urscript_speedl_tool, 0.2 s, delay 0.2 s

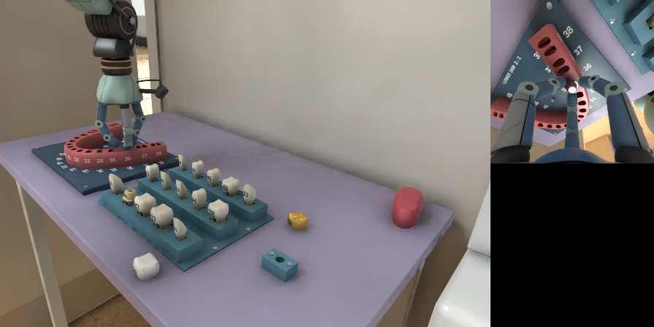R -261 271 726, 0 100 0, -51 0 -86, 24, tips 0 -20 147, 17 10 146, -17 10 147. Base. Camera 335, 1 40 92, 100 -4 0

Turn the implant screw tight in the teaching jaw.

speedl(in_tool([0.000, 0.000, 0.000, 0.00, 0.00, 0.07]), a=5)
rq_move(229)
set_thumb([0.000, 0.027, 0.000])
set_index([-0.019, -0.010, 0.000])
set_middle([0.024, -0.011, -0.001])
set_base([0.000, 0.000, 0.00])
